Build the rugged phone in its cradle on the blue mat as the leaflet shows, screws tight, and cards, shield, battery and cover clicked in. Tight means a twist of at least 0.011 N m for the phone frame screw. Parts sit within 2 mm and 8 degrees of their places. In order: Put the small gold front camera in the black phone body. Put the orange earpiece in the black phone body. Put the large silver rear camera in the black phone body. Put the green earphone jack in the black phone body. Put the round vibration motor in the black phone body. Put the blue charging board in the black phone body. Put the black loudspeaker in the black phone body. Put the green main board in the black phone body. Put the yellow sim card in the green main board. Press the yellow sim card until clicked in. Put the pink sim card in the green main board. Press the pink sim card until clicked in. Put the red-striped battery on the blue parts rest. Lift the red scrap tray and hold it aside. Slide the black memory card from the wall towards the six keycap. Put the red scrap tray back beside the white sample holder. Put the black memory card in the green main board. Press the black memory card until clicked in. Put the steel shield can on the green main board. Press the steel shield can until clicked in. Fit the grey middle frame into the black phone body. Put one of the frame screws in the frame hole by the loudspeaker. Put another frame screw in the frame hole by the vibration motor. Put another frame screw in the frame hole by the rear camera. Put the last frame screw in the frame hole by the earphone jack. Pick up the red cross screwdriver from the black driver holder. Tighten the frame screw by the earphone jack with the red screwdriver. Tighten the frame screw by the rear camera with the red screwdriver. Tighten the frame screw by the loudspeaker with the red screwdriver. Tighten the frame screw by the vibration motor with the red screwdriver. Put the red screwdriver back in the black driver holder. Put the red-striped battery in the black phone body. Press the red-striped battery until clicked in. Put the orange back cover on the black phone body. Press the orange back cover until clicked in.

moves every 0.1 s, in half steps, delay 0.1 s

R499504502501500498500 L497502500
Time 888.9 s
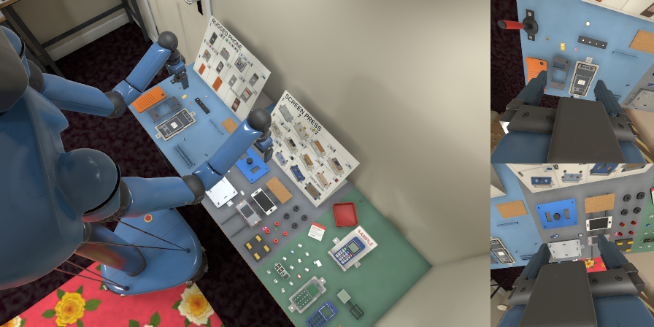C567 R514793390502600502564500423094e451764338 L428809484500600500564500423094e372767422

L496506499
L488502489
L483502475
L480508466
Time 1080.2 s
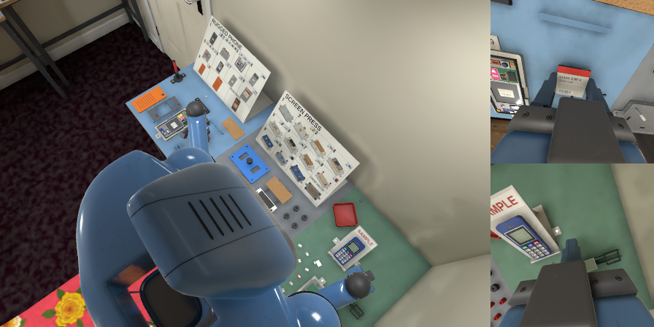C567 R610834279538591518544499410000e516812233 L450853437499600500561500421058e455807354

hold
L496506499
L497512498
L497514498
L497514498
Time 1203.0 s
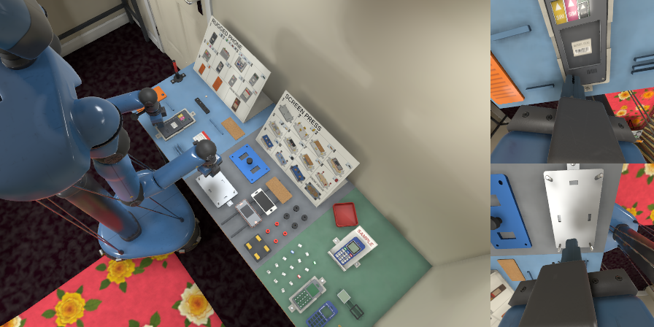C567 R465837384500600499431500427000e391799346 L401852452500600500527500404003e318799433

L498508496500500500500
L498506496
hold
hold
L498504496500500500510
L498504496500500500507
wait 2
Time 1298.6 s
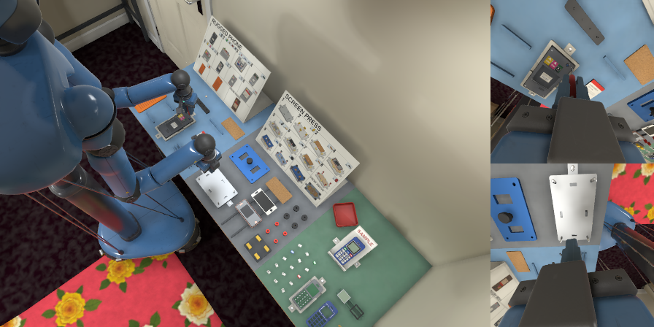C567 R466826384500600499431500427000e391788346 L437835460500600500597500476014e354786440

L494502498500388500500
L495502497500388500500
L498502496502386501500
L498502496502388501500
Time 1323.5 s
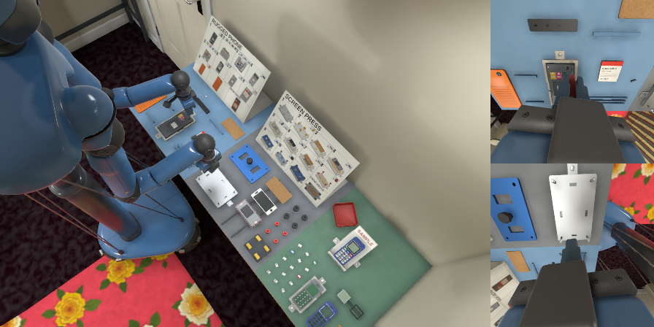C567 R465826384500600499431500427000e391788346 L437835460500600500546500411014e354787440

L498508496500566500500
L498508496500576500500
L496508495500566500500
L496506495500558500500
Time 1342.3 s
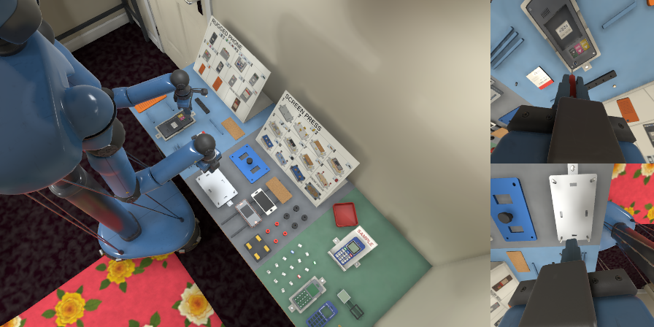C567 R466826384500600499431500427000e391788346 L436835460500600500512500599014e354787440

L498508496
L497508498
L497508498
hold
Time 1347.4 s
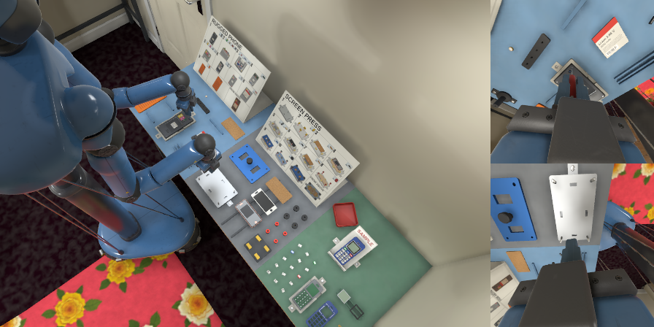C567 R466826384500600499431500427000e391788346 L437836460500600500469500405014e354787440

L493506496500576500500
L493508496500584500500
L496508495501586503500
L496508495501572503500
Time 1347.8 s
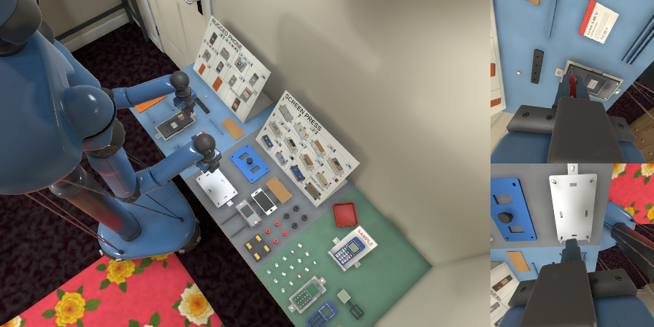C567 R466826384500600499431500427000e391788346 L437836460501600500427501432014e353787440

L495508497499540502500
hold
hold
L495508497500504500500
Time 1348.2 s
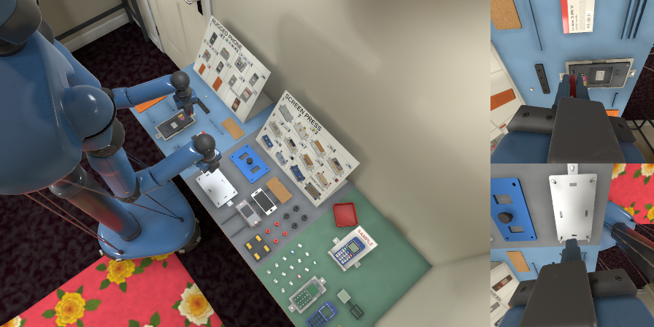C567 R465826384500600499431500427000e391788346 L437836460500600500409500459014e354787440

L495508497500530500500
L493506496502564501500
L495508497501580503500
L495508497501586503500
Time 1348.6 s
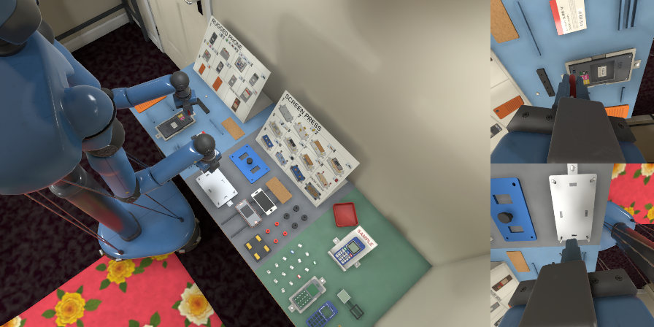C567 R465826384500600499431500427000e391788346 L437836459501600500402501482014e353787440

L494508498499586502500
L492508497500564500500
L495508497500530500500
hold
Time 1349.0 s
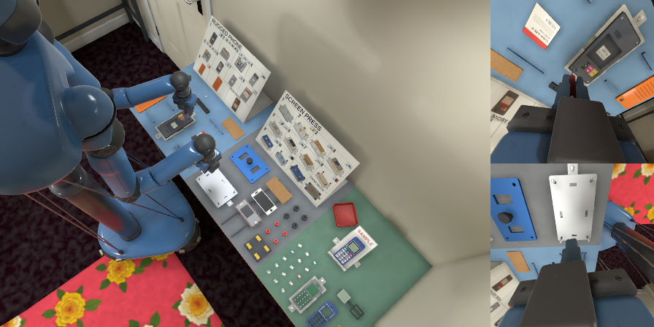C567 R465826384500600499431500427000e391788346 L436836459501600500407500538014e353787440

hold
hold
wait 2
L496508499499518502500
L494508498499548502500
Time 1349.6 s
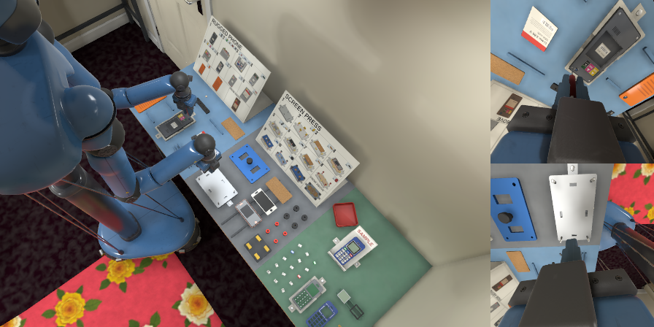C567 R465826384500600499431500427000e391788346 L436836459500600500409500542014e353787440

L495508497502566501500
L495508497502574501500
L496508499499558502500
L494506498500528500500
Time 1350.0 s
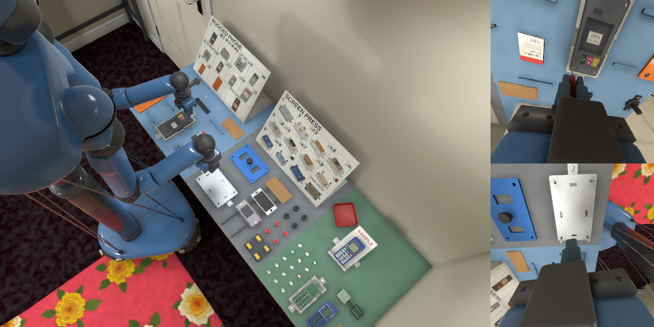C567 R465826384500600499431500427000e391788346 L436836460500600500438500579014e353787440

hold
hold
hold
L498494496
L501488496501494503500
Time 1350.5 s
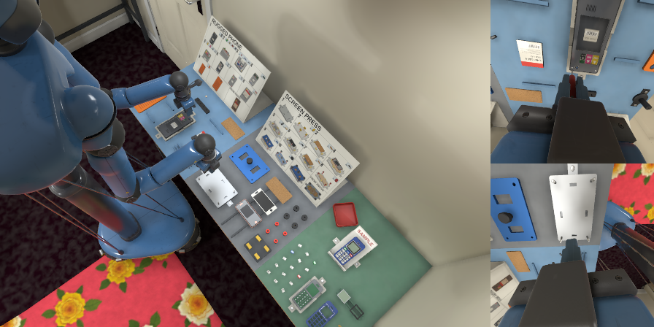C567 R466826384500600499431500427000e391788346 L436836460501600500443500582013e352787440

L499492497499454502500
L499498497500410500500
L498500496500390500500
L499500494500388500500
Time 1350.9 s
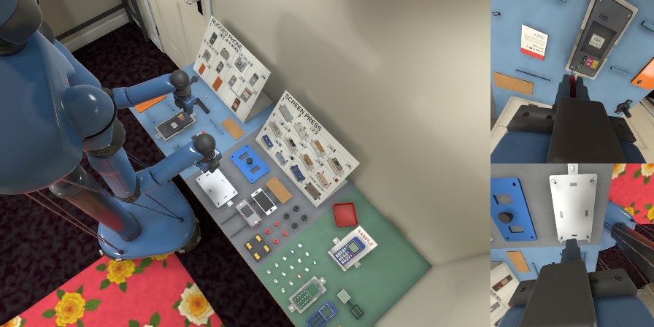C567 R466826384500600499431499427000e391788346 L436834460500600500418500558013e354787440

L499502497500388500500
L502502497502388501500
L501502496502388501500
L499502497500386500500
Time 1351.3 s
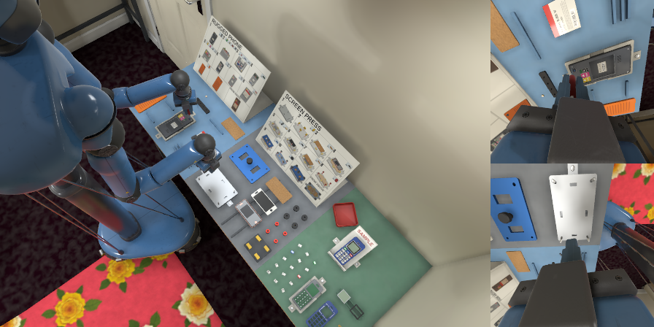C567 R465826384500600499431500427000e391788346 L437834459500600500403500476013e354787440

L498502499500386500500
L497502501500388500500
L497502501500388500500
L498502499500386500500
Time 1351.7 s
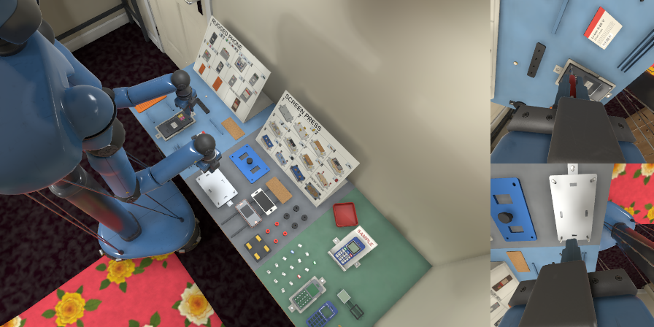C567 R466826384500600499431500427000e391788346 L437834460500600500456499410013e354786440

L498502499500388500500
L497502498500388500500
L496500499500388500500
L496500499500386500500
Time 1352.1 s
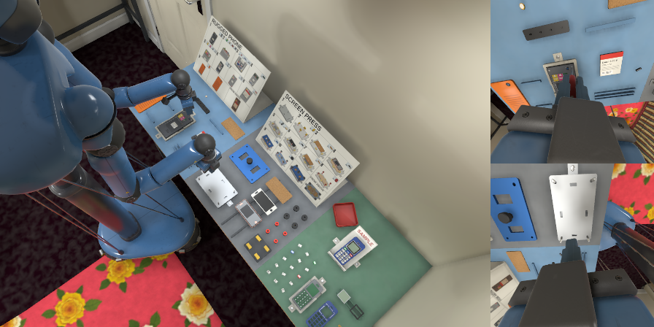C567 R466826384500600499431499427000e391788346 L437834460500600499540499408013e354786440

L496502499500386500500
L497502498502388501500
L498502496502388501500
L497500498500388500500
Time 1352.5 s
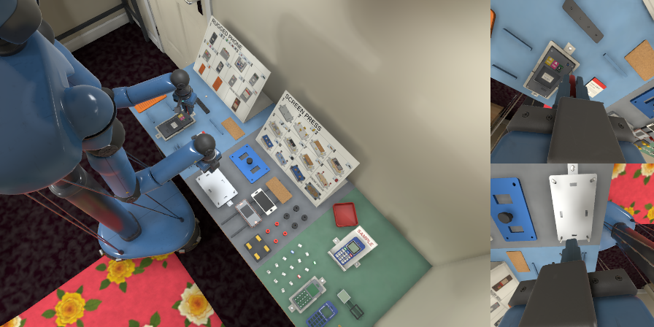C567 R466826384500600499431500427000e391788346 L437834460500600500596500471013e354787440

L495500497501386498500
L495502497501394498500
L497502498500436500500
L497502498500478500500
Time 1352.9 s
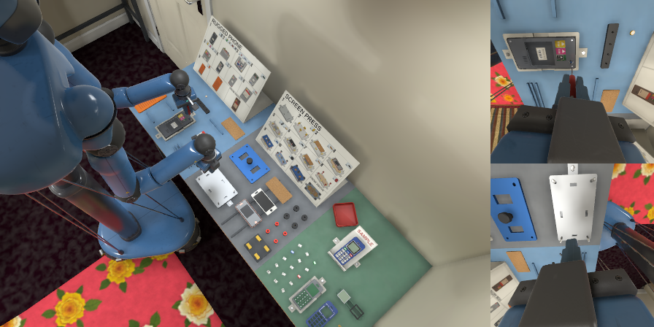C567 R466826384500600499431499427000e391788346 L436834460500600500585500552013e353787440

hold
hold
L499500497
hold
hold
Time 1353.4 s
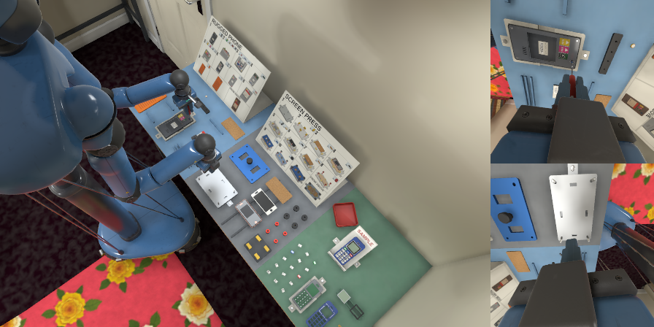C567 R466826384500600499431500427000e391788346 L436834460500600500580500560013e353787440

hold
L497504498
L497508498
L497510498
L498508499
L497508498
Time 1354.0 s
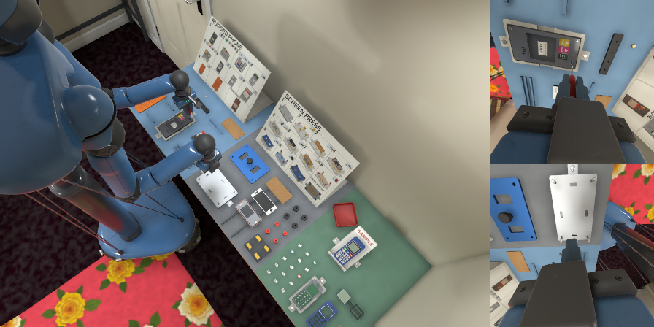C567 R466826384500600499431500427000e391788346 L436835460500600500580500560013e353787440

L497506498
hold
hold
L497508498500518500500
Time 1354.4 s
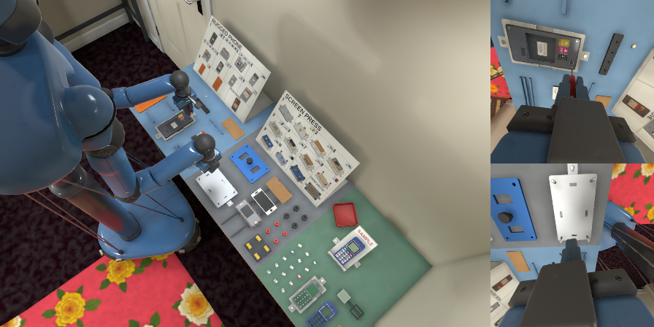C567 R465826384500600499431500427000e391788346 L436836460501600500580499560013e353787440

L498508496500552500500
L498506496500576500500
L498506496500584500500
L499508497499586502500
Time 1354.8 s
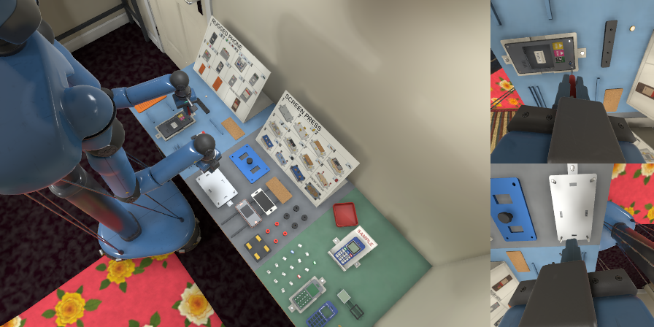C567 R465826384500600499431500427000e391788346 L436836460501600500595499530013e353787440

L499508497499572502500
L498508496500538500500
L498508496500512500500
hold
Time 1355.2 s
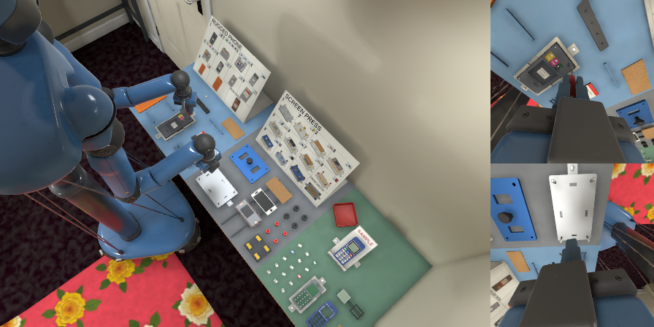C567 R465826384500600499431500427000e391788346 L437836461500600500598500483013e354787440

hold
L498506496500514500500
L498506496500546500500
L497506498498574499500
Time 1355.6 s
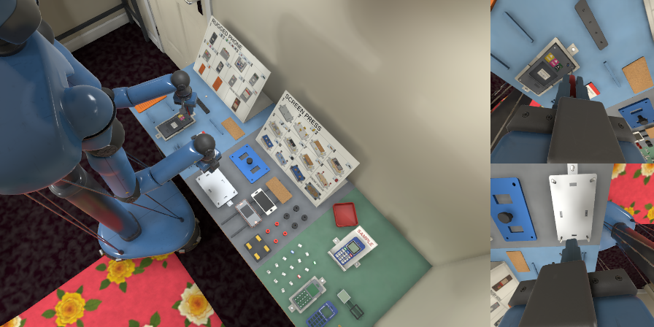C567 R465826384500600499431500427000e391788346 L437836460500600500597500478013e354787440

L495506497498584499500
L496508495500584500500
L494508494502576501500
L496508495499546502500
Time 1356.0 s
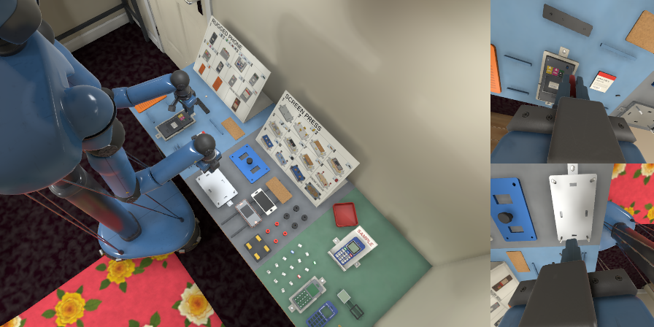C567 R465826384500600499431500427000e391788346 L437836460501600500568499427013e354787440

L498506496499516502500
hold
hold
hold
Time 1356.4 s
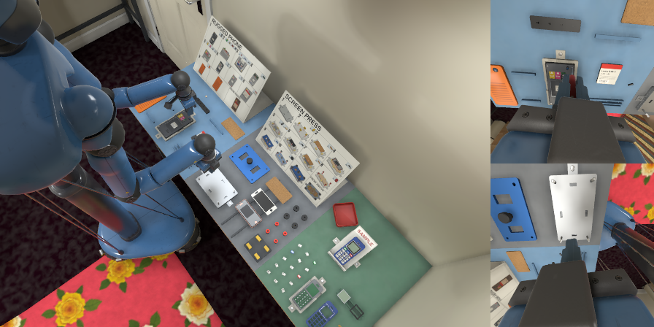C567 R465826384500600499431500427000e391788346 L437836460500600500552500415013e354787440

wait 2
L495506497500520500500
L496506495500554500500
L496506495500578500500
L496508495500586500500
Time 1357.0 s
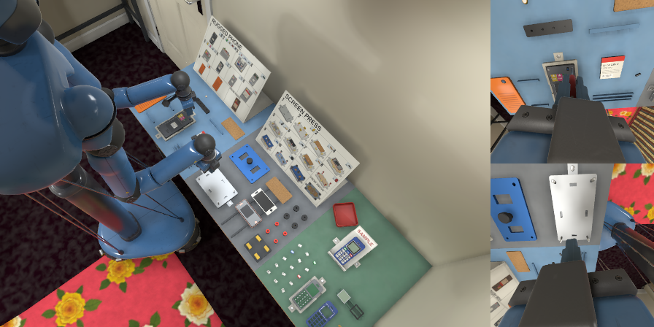C567 R465826384500600499431500427000e391788346 L437836460500600500529500404013e354787440

L496508495500588500500
L496506495500574500500
L498506496499540502500
L498506496499514502500
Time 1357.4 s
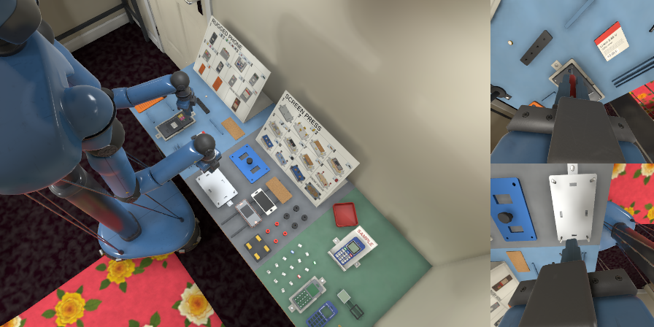C567 R465826384500600499431500427000e391788346 L437836460500600500475500403013e354787440

hold
hold
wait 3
L497498498500498500500
L498496496500496500500
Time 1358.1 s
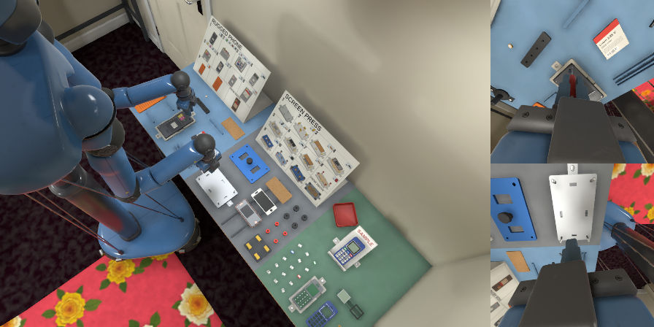C567 R465826384500600499431500427000e391788346 L437836460500600500473500404013e354787440

L498498496500490500500
L498500496500482500500
L498500496500476500500
L497500498500472500500
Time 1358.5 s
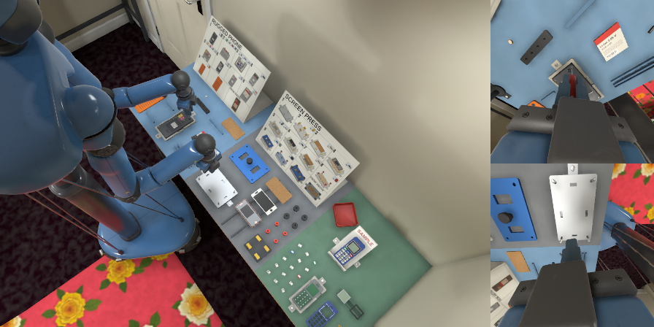C567 R466826384500600499431499427000e391788346 L437835460500600500481500402013e354787440

L497494498500482500500
L497490498500486500500
L491494492500452500500
L481498485500412500500
